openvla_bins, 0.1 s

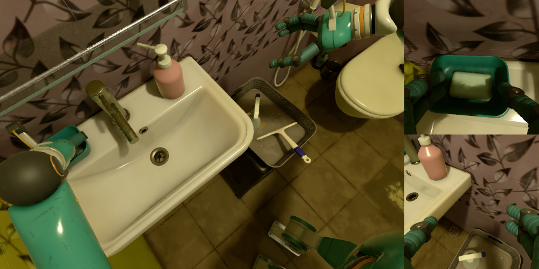R 190 -219 514, -76 0 65, 28 -90 33, 93, tips 0 -56 146, 12 55 147, -12 54 147. L -335 35 490, -44 -10 89, 75 -59 31, 71, tips 0 44 145, 12 -43 147, -12 -43 147. Camera 1360, -3 -36 -93

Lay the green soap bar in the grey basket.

128 128 128 128 128 128 189 128 128 128 128 128 128 128 128 128 126 128 131 129 129 133 144 128 128 128 128 128 128 128 128 128
